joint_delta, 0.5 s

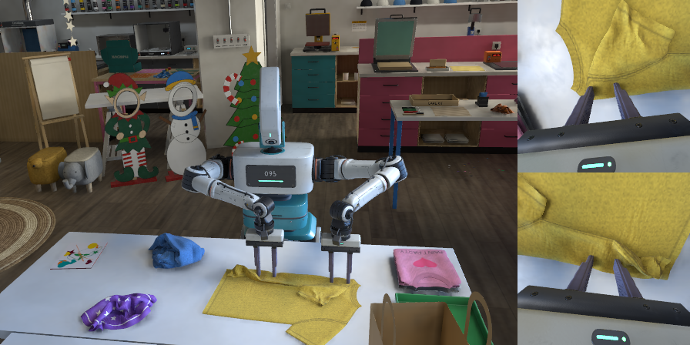R joints 103 6 -105 80 105 -79 71, 467 23 777, 1 0 -100, 0 -100 0, 45. L joints 115 50 -121 98 104 -76 42, 481 283 777, 1 0 -100, -1 -100 0, 45. Torso joints 195. Base. Camera 1930 280 1725, -92 -17 -35, -17 99 -4

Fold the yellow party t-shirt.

R512524508621490514595500 L526574494632469488564500 B500500500
